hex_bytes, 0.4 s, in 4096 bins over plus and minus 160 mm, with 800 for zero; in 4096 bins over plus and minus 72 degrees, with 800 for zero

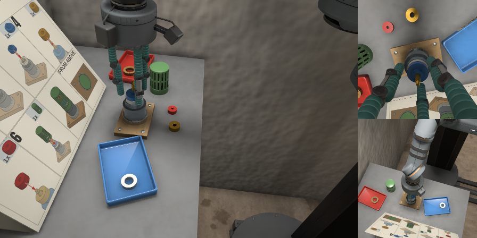R -77 388 480, 0 100 0, 41 0 -91, 48. Base. Camera 485, 5 70 71, 100 -7 0

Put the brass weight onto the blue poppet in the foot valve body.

7F97FE71A800800800ABC800800800
